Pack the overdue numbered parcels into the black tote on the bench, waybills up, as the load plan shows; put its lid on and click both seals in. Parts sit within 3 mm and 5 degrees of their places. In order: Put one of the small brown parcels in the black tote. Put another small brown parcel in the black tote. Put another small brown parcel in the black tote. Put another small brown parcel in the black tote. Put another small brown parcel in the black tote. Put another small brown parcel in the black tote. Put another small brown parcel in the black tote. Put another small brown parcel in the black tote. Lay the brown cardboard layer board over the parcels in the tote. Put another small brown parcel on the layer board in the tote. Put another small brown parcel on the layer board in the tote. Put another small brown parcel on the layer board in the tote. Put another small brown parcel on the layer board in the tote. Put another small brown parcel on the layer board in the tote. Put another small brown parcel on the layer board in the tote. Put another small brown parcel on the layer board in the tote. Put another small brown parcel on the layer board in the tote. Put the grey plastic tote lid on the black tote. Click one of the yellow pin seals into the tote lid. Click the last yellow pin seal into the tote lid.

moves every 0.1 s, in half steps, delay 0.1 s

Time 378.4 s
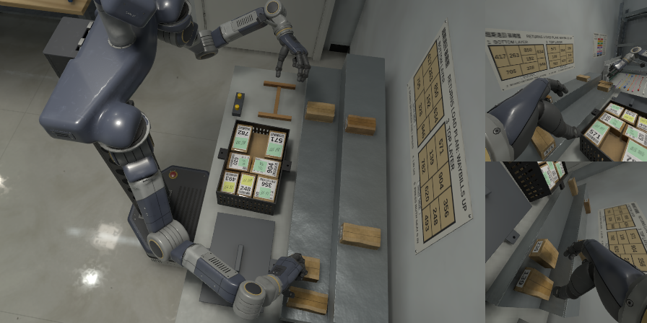C562 R538781300555582486530496595071t515504624i523590626m506590626r490541566l479539560e448761326 L541750466488571430428542555081t515501624i524405625m506405625r490460566l479461559e464765517

R508550458490486489500
R509534475
R505516489497496497500
hold
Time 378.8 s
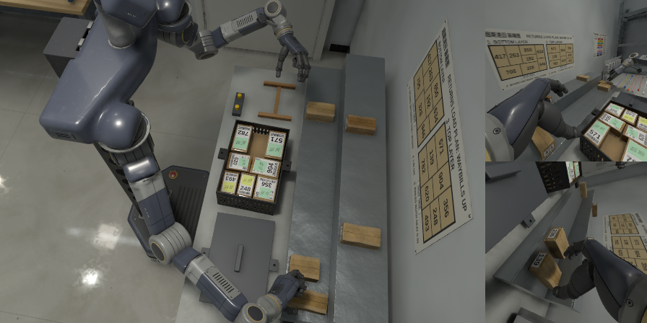C562 R540790292562577487522499598071t515504624i523590626m506590626r490541566l479539560e450758323 L541750466488571430428542555081t515501624i524405625m506405625r490460566l479461559e464765517

hold
hold
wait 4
R498500504
hold
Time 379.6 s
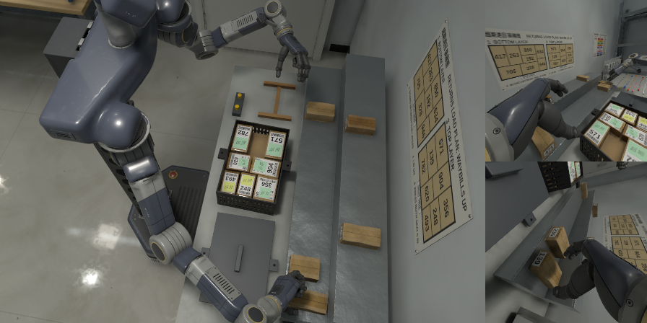C562 R540791292563577487521499598071t515504624i523590626m506590626r490541566l479539560e450757323 L541750466488571430428542555081t515501624i524405625m506405625r490460566l479461559e464765517

hold
hold
R504522500498502499500
R512546499498504499500
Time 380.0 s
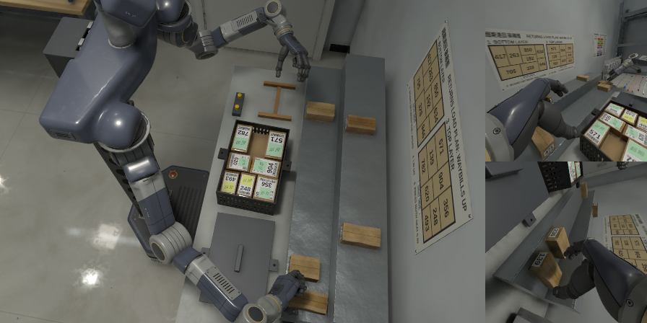C562 R541791292563577487521500598071t515504624i523590626m506590626r490541566l479539560e450757323 L541750466488571430428542555081t515501624i524405625m506405625r490460566l479461559e464765517

R513552499
R512542499
R507528499
R504514500
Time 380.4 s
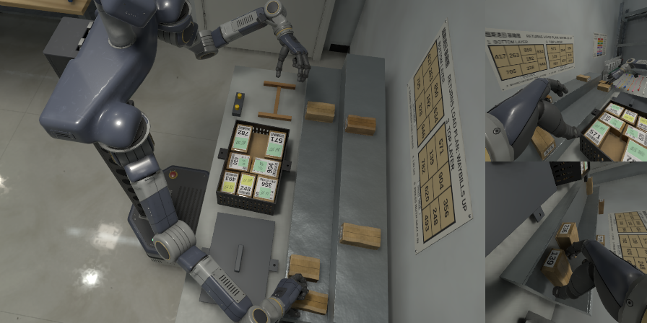C562 R543802292563577485523500597071t515504624i523590626m506590626r490541566l479539560e453757324 L541751466488571430428542555081t515501624i524405625m506405625r490460566l479461559e464765517

R500506500
R500504500
hold
hold
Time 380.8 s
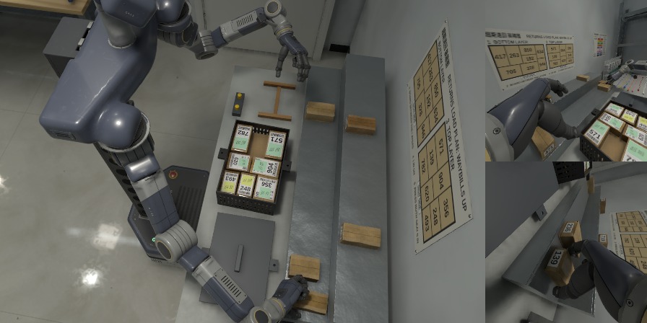C562 R544804292563576485523500597071t515504624i523590626m506590626r490541566l479539560e454757324 L541750466488571430428542555081t515501624i524405625m506405625r490460566l479461559e464765517

hold
Rt500509500i500492500m500492500
Rt500512500i500489500m500488500
R497498501t500512500i500489500m500488500
Rt500501500i500501500m500500499
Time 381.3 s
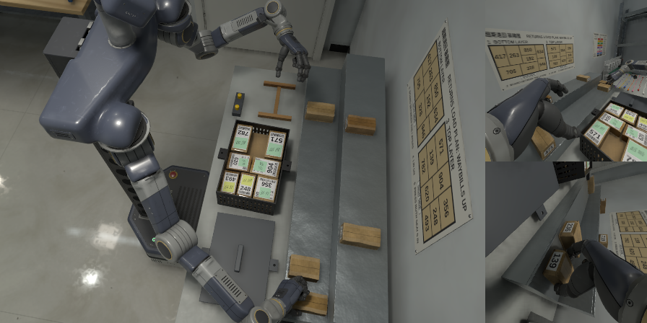C562 R544804292563576485523500597057t515511624i524582626m506583626r490541566l479539560e454757324 L541750466488571430428542555081t515501624i524405625m506405625r490460566l479461559e464765517

Rt500507500i500501500m500499499r500500498l500500499
Rt501513499i500497500m500497499r500500497l501500497
Rt501513499i500494500m500494499
Rt501514498i499491499m500491498r500500497l501501497
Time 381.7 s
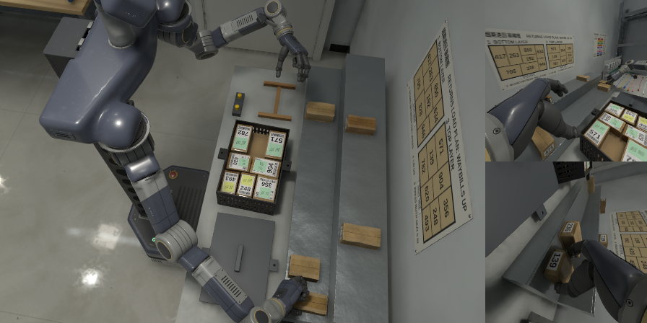C562 R544804292563576485523500597056t515513625i524583626m506584625r490541564l479539558e454757324 L541750466488571430428542555081t515501624i524405625m506405625r490460566l479461559e464765517

Rm500490498r500500497
Rl500500498
Rt500515498m499492499r500500497l500500498
R497490501 L498500499t500503500i500497500m500497500
R495474502r500501497l500501498 L498498495499500502500
R488454508502502501500 L497498492498498504500
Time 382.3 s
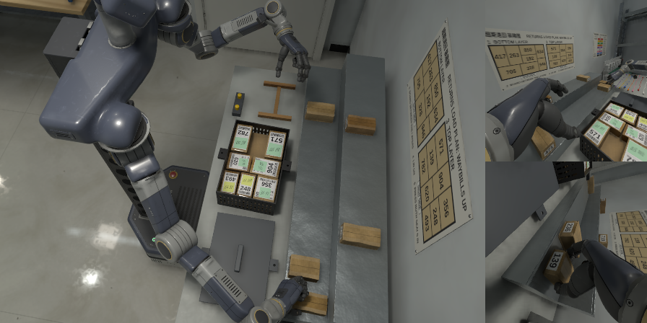C562 R544803292563576485523500597055t515512624i523582625m506582625r490540560l479540554e454757324 L541751466488571430428542555083t515502624i524405626m506404625r490460566l479461559e464765517

R481436518506504505500e477508498 L497498492i500499500
R479432532512508508500r500501498l500501498e480508500 L495498491497498503500
R484444545518510513500e489508506 L494496489496496505500
R493456554524512515500 L497498488496496505500
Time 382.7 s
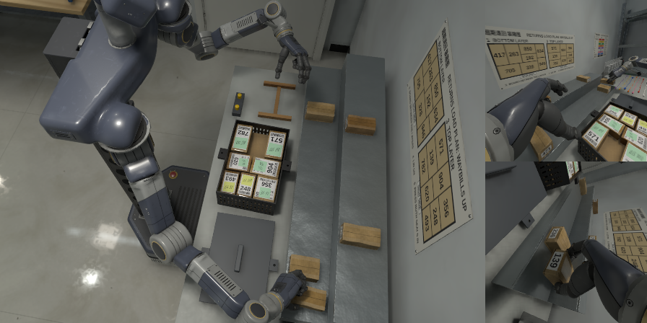C562 R541791295560579487526497596055t515512624i523582625m506582625r490541557l478541552e450759324 L541750464487569429427541554087t515504624i524402625m506402625r490460566l479461559e464766516

R497464560528514517500r499501499 L498498484495496506500
R500468564529514519500 L498496479495494506500
R500468564529514519500 L496496479495494506500
R498468563529516519500 L495496478494494508500
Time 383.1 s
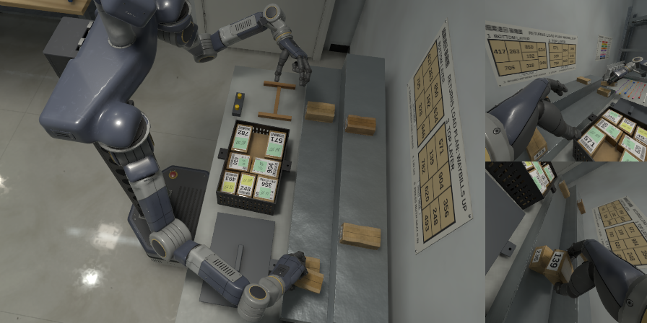C562 R540784308547588497537483591055t515512624i523582625m506582625r490542556l478541551e450761327 L541750460487566426423540549087t515504624i524402625m506402625r490460566l479461559e463767514

R498470563529516518500 L495496476494494508500
R498470563529516518500 L496496474492494507500
R498470563529516519500 L497496472491492509500
R499470561529516519500 L495496472493492510500
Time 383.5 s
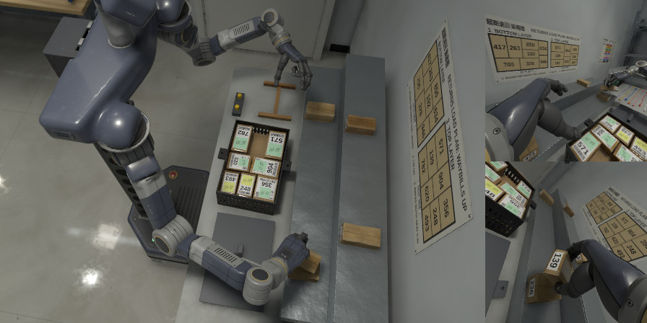C562 R539777322535593512551470581055t515512624i523582625m506582625r490543556l478541551e451763330 L540749455486561422418537544087t515504624i524402625m506402625r490460566l479461559e462769511

R499470561529514518500 L495496472493492510500
R498470563529514518500 L494494473493492510500e494506493
R498470563529516519500 L494494473493492510500
R498472563529516519500 L496496474492494507500
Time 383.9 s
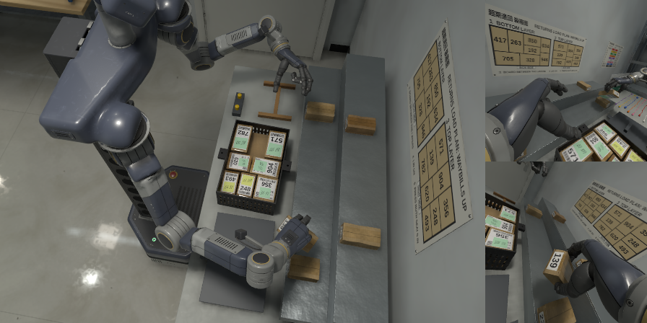C562 R539771337524593529564463567055t515512624i523582625m506582625r490543556l478541551e452766334 L540748448486556418413532537087t515504624i524402625m506402625r490460566l479461559e460771509

R499472561529516519500e498510514 L497496472492494507500
R497472560529516519500e495510515 L495496472493492510500
R496472562529516518500 L495496472493492510500
R496472562529516518500 L495496472491492509500
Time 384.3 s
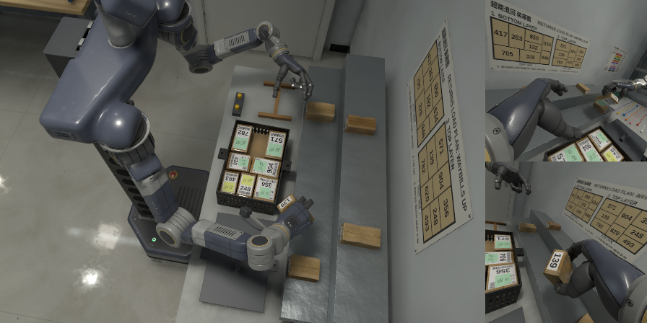C562 R538765351514588546577461550055t515512624i523582625m506582625r490543556l478541551e451768338 L540747442487551415409528531087t515504624i524402625m506402625r490460566l479461559e459773505

R496472562530514520500 L494496473491492509500
R498472563529514519500 L494496473493494510500
R498474563529516518500 L495494472493494510500
R496474562529516518500 L495496472494492508500
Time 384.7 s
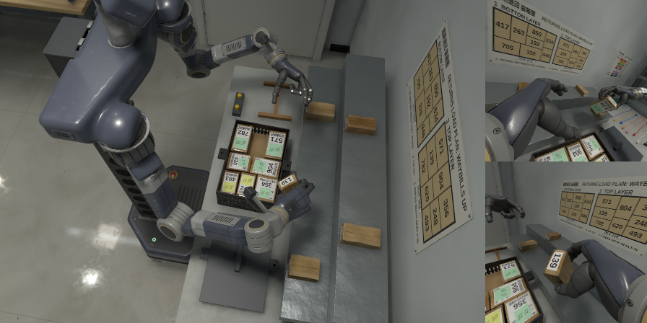C562 R538759365508578563588464533055t515512624i523582625m506582625r490543556l478541551e451771344 L539746435488545411406523524087t515504624i524402625m506402625r490460566l479461559e458775502

R495472561529516519500 L495496472494492508500
R495472561529516519500 L494494473491492509500
R496474562529516518500 L495494472491492509500
R496474562529514518500 L495496472493494510500
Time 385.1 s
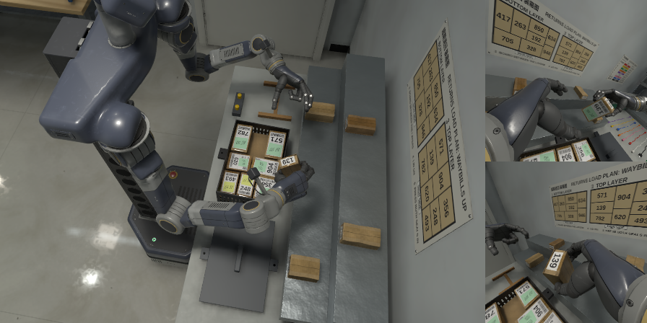C562 R537753379507563577595473514055t515512624i523582625m506582625r490543556l478541551e449774350 L539745429490539408403517517087t515504624i524402625m506402625r490460566l479461559e457776498

R496474562529514519500 L495496472493494510500
R496476562529514519500 L496496474494492508500
R495476559528514517500 L496496479495494506500
R495480546520512513500 L495498482495496506500e499500497
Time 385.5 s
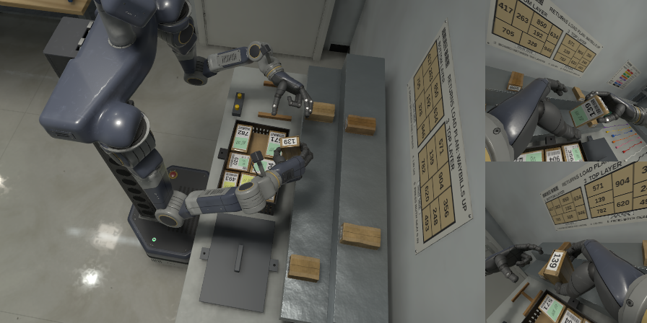C562 R537747393508547588599485499054t515512624i523582625m506582625r490543556l478541551e446776356 L539744423493533406401510511087t515504624i524402625m506402625r490460566l479461559e457777495

R496490524512506508500 L497498488496496505500
R496496509505502502500 L496498494
R497498501 L497498497
R498498499
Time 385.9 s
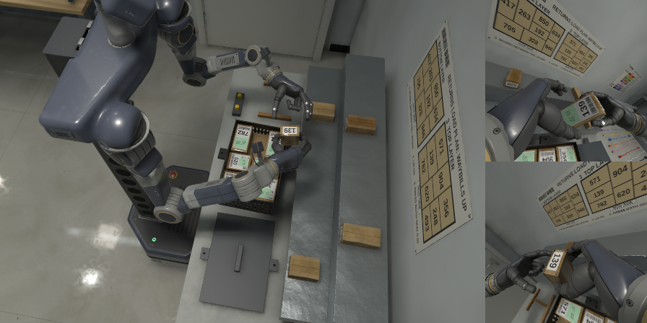C562 R536744400510538592599493492054t515512624i523582625m506582625r490543556l478541551e445777358 L538743420494531405401507509087t515504624i524402625m506402625r490460566l479461559e456777494

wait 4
L497500501
hold
hold
hold
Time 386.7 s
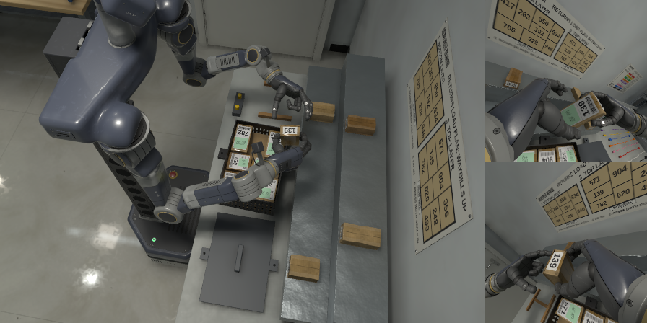C562 R537744400510538592599493492054t515512624i523582625m506582625r490543556l478541551e445777358 L538744420494531405401507509087t515504624i524402625m506402625r490460566l479461559e456777494

Rt500514498m501493499 L495510467498498495500t500492500i500508500m500508500
L492520435496496489500t500488500i500512500m500512500
Rt500513499i500494500 L491518441t500489500i500511500m500512500
Rt501513499m500494499 L493508466t500490500i500511500m500512500
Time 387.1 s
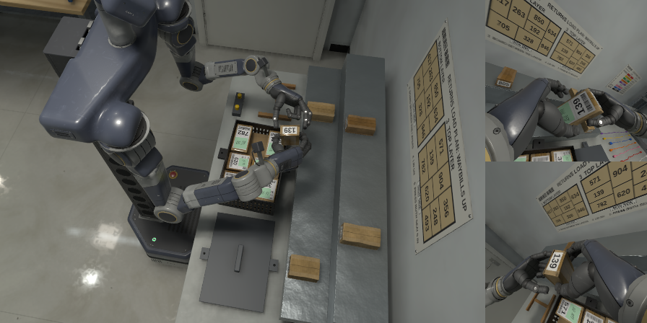C562 R537744400510538592599493492055t514512624i523581625m507582625r490543556l478541551e445777358 L538746411496529404401512507069t515495625i524411626m506411625r490460566l479461559e454778490

L497502488t500489500i500511500m500511500
Rt502513499 Lt500491500i500504500m500505500
Lt500500499i500499500m500501500
Lt500495500i500501500m500502499r500500499l500500499
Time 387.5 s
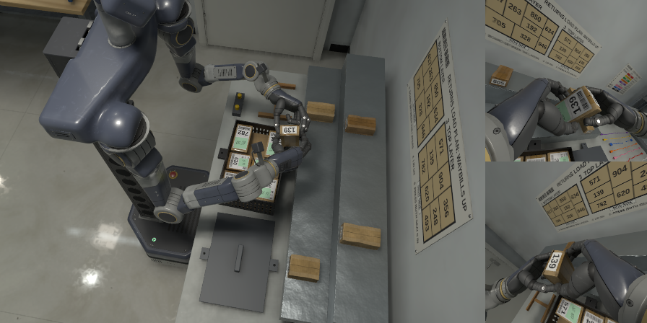C562 R537744400510538592599493492055t514512624i524581626m507582625r490543556l478541551e445777358 L538747409497529404401512507056t515489625i524418626m506418626r490460566l479461559e454779489

Lt501491499i499505499m500505498r500500497l500500497
Lt500489499m500506498l501500497
Lt500488499i499507499m500508499r500500497
Lr500500497l501499498
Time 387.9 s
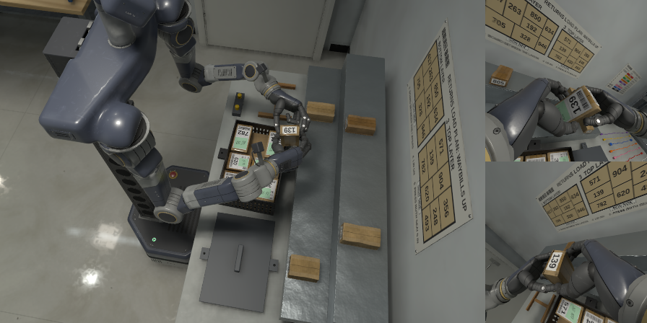C562 R536744400510538592599493492055t514512624i524581626m507582625r490543556l478541551e445777358 L538747409497529404401512507055t515489624i523419625m506419625r490460563l479461557e454779489

Ll500500498
Lr500500497l500500498
Rt502509500i500496500m500496500 Li500506500r500500497l500500498
Rt501503500i500499500m500499500
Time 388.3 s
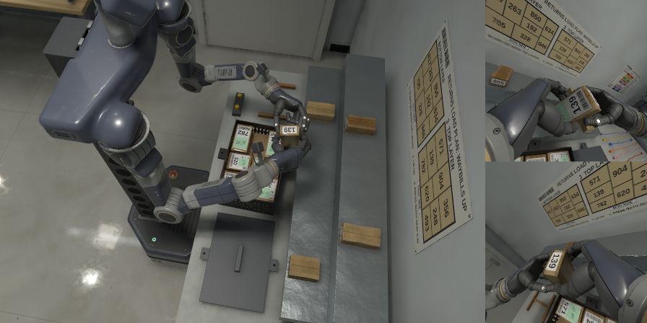C562 R537744400510538592599493492055t514512624i524581626m507582625r490543556l478541551e445777358 L538747409497529404401512507054t515489624i523419625m506419625r490460560l479460554e454779489

Rt500499500i500501500m500501500 Lr500499498l500499498
Rt500498500i500502500m500502500
Rt500497500i500504500m500503500
Rt500496500i500505500m500504500 Lr500499499l500499499
Rt500492500i500508500m500508500r500500503l500499504
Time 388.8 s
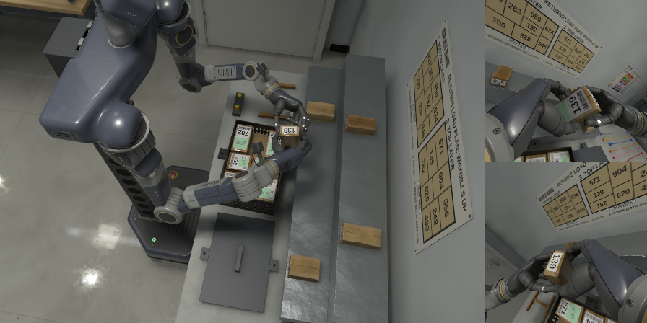C562 R537744400510538592599493492060t514509624i524584626m507584625r490543556l478541551e445777358 L538747409497529404401512507055t515489624i524419625m506419625r490459558l478459552e454779489

Rt501493500r500499504l500499503
Rr500498507l501498506 Lt501488499r499499499
Rt501499500r500499504l501499503
R497500497r500501503l500500503
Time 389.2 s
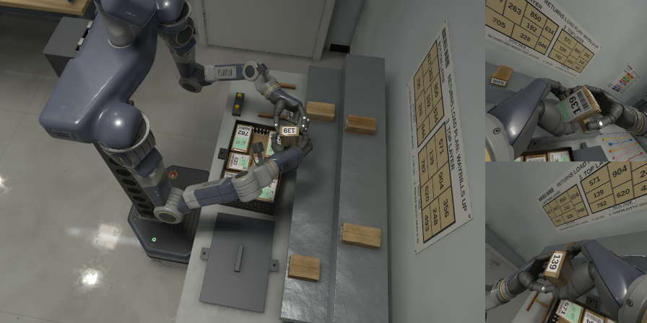C562 R537744400510538592599493492075t515502624i524591626m507592625r490541560l478540555e445777358 L538747409497529404401512507055t515489624i524419625m506419625r490458557l478458551e454779489

R495500478r500500502l500500502
R494502454r500500502
R493502431 L498498504
R492502420498500499500r500500501l501500501 L497500507503500499500
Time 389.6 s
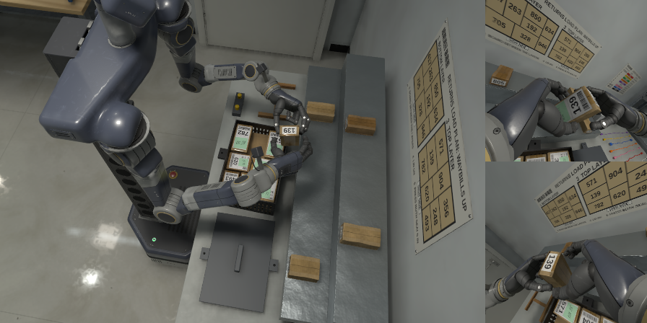C562 R536744395510538592599493492075t515502624i524591626m507592625r490541564l478539558e444777358 L538747409497529404401512507055t515489624i524419625m506419625r490458556l478458551e454779489

R482504422490496493500r500499501e501494472 L488510512514502498500
R475506429481490485500 L479522517528502497500
R468506433477488479500r500499501 L476528520534502498500
R468506435477488479500 L476530520536502498500e505496513
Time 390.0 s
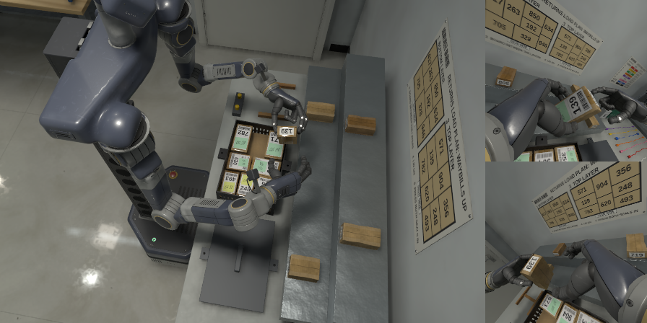C562 R533746378509544589599487496075t515502624i524591626m507592625r490541565l479539559e445776353 L536750411497539408401512509055t515489624i524419625m506419625r490458556l478458551e453779489

R467508437477486479500 L476532520537502497500e508496517
R469508438475486478500 L476532520537502497500e508496512
R469508438474486480500 L477532518537500497500
R467508437474486480500 L477532518537500497500
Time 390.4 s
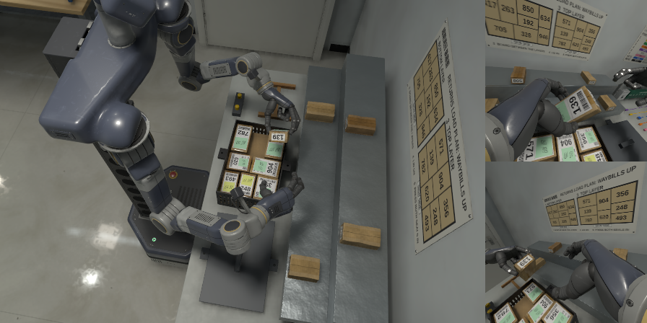C562 R527748363510557581595470509075t515502624i524591626m507592625r490540566l479539559e444775348 L531758416496563422401511513055t515489624i524419625m506419625r490458556l478458551e453778491

R465508436475486478500 L475532517536502498500
R470508440477488479500 L475532517536502498500
R481504465486492487500 L477532518537502497500
L477534518537502497500e519494517
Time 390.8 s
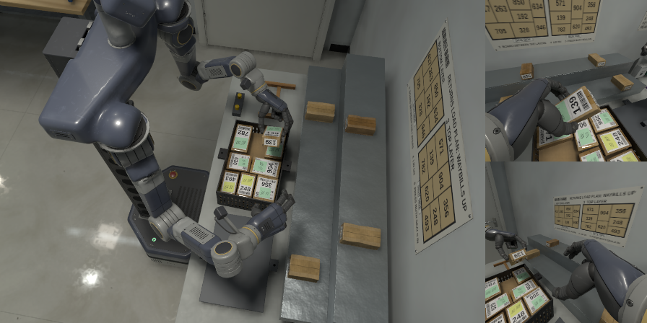C562 R520750349513570571588459525075t515502624i524591626m507592625r490540566l479539559e444772343 L526766420497582442402508516055t515489624i524419625m506419625r490458556l478458551e454778491

L477534518536502498500e520494518
L476534520536502498500
L475534517537502497500
L476536515537502497500
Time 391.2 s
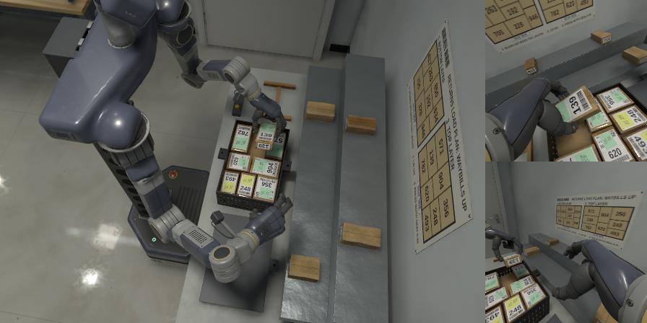C562 R519751347513571570586458527075t515502624i524591626m507592625r490540566l479539559e444772342 L521774425498594467402505519055t515489624i524419625m506419625r490458556l478458551e457777493

L477538516534502498500
L481540518531502499500e502498510
L486546518522500499500e494496517
L490548517515500500500e492494527
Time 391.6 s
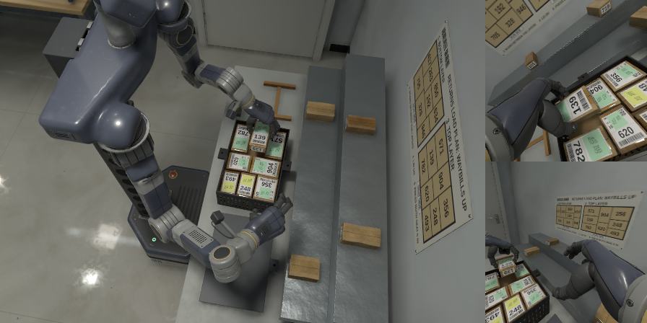C562 R519751347513571570587458527075t515502624i524591626m507592625r490540566l479539559e444772342 L517783429500600492402502522055t515489624i524419625m506419625r490458556l478458551e457777494

L493534515509500500500e496494524
L497518507504500500500
L497506503
hold
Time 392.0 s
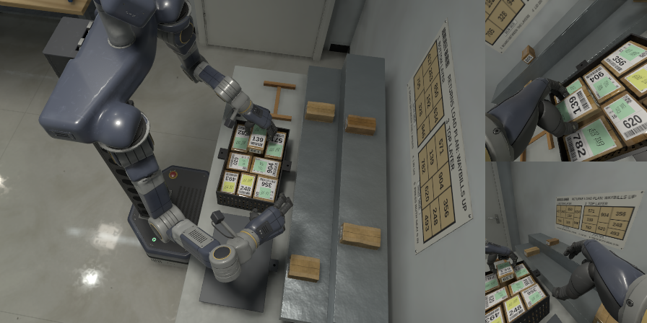C562 R519751348513571570587458527075t515502624i524591626m507592625r490540566l479539559e444772342 L516791432500600500402500521055t515489624i524419625m506419625r490458556l478458551e456776499

hold
L500500504503500497500t502486499i499507500r500499499
L503506508506498496500t502485498i499507499m500508498
L502514505
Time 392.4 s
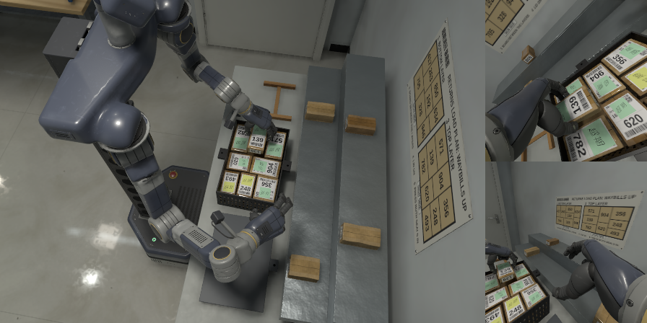C562 R519751347513571570587458527075t515502624i524591626m507592625r490540566l479539559e444772342 L516791432501600502402501521055t516489624i524419626m506419625r490457556l478458551e456776499

L499522502501500498500
L499526502t500485499
L497526503
L497520503
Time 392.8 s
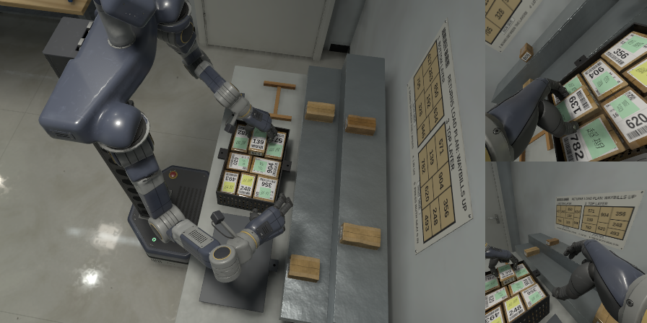C562 R519751347513571570587458527075t515502624i524591626m507592625r490540566l479539559e444772342 L517796433502600503402501521054t516489624i523420625m506420625r490457556l478458551e457774502

L497512501
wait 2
L499500502
hold
Lt499488499i500505500m500506499
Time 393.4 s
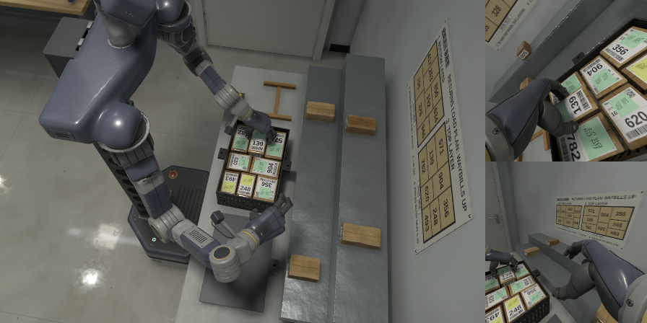C562 R519751347513571570587458527075t515502624i524591626m507592625r490540566l479539559e444772342 L516799433502600503402501521054t516489624i523420625m506420625r490457556l478458551e458773505

Lt500496500i500502500m500502500
Lt500501500i500499500m500499500
Lt500502500i500498500m500498500
Lt500503500i500497500m500497500
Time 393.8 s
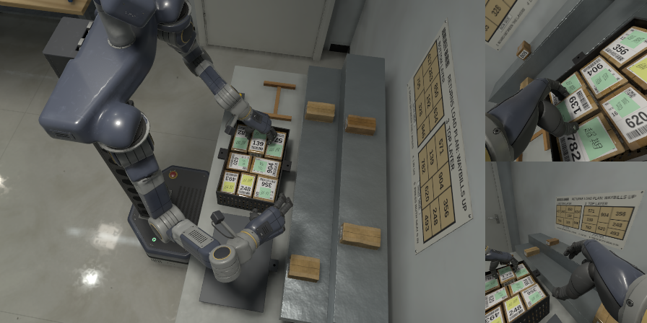C562 R519751347513571570587458527075t515502624i524591626m507592625r490540566l479539559e444772342 L516799433502600503402501521057t516491624i524418625m506418625r490457556l478458551e458773505

Lt500504500i500496500m500496500
Lt500504500i500496500m500496500r500502504l501502502
Lt499503500m500497500r500501504l501503503
Lt499502500r500502507l500502505
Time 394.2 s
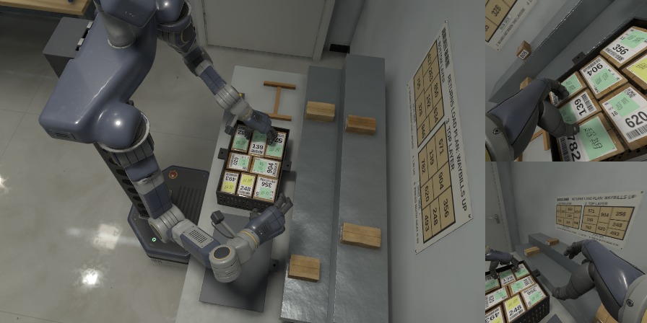C562 R519751347513571570587458527075t515502624i524591626m507592625r490540566l479539559e444772342 L516799433502600503402501521065t516494624i524414625m506414625r490459558l479460552e458773505

hold
Lr500500504l501500503
Lt499500500r500500502l501500502
Lr500500502
R498500499t500504500i500498500m500496500 L497496501t500499500r500500502l500500502
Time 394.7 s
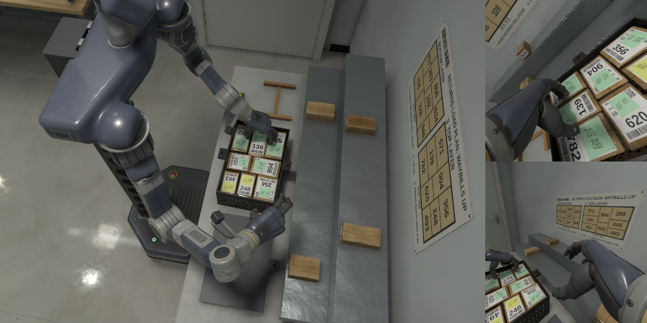C562 R519751347513571570587458527075t515502624i524591626m507592625r490540566l479539559e444772342 L516799433502600503402501521067t515496624i524413625m506413625r490459564l479461557e458773505

R502504496497504501500t500512500i500490500m500488500 L497486501
R506508492492506503500t500512500i500490500m500488500 L498472499t500498500r500500501
R507512490491508505500t500511500i500490500m500488500 L498458495
R508514488490510507500t500510500i500489500m500489500 L496450489
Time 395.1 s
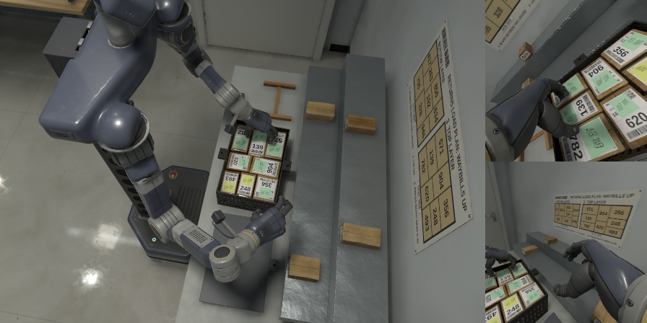C562 R520752346514573567588459526057t515511624i524583626m507582625r490540566l479539559e444772342 L516796433502600503402501521066t515495624i524413625m506413625r490459566l479461559e458774503

R508516486489510506500t500509500i500493500m500495500 L495446487t500499500
R513520482486512507500t500502500i500494500m500496500 L495460491e480518436
R519530473480516511500t500503500 L495484498e488508468
R525536469474520515500i500496499m500497499 Le499502493
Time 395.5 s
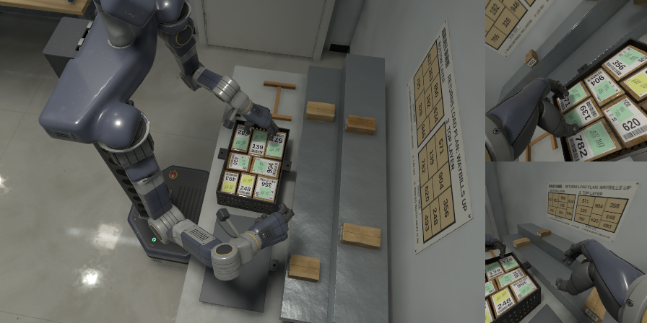C562 R523756342515579560591466522038t515521624i524574626m507573625r490540566l479539559e444772341 L516786430502600503402501521065t515494624i524413625m506413625r490460566l479461559e455778490

R528538467472524514500i500499500m500499500
R528538467472524514500
R525540468474522515500
R525540468474522515500
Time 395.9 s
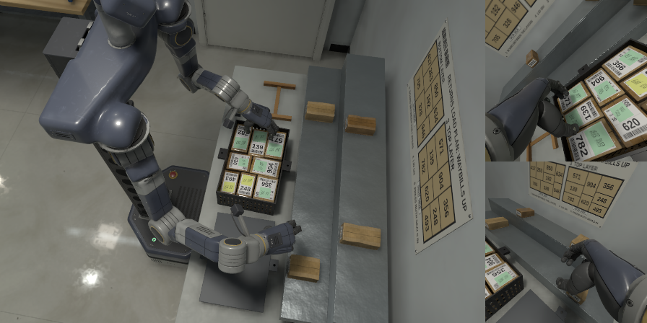C562 R529765334514590541597480512034t515522625i524571626m507571625r490540566l479539559e445771340 L516785430502600503402501521065t515494624i524413625m506413625r490460566l479461559e454779489

R528540467472524514500
R528540467472524514500
R528540467474522515500
R527540468475522513500
